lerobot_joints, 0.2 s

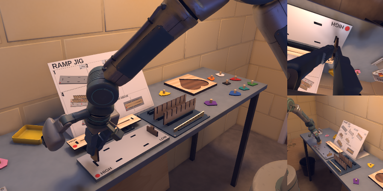R joints -29 31 105 -24 30 57, 583 246 67, 34 -5 -94, 15 99 0, 5. Torso joints 153. Camera 116 582 505, 57 -71 -42, -78 -63 1
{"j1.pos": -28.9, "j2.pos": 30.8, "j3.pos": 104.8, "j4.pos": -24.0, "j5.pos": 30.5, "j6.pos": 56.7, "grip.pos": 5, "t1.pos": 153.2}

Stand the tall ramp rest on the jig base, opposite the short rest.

{"j1.pos": -28.8, "j2.pos": 31.0, "j3.pos": 105.0, "j4.pos": -24.2, "j5.pos": 30.0, "j6.pos": 56.9, "grip.pos": 0, "t1.pos": 153.3}
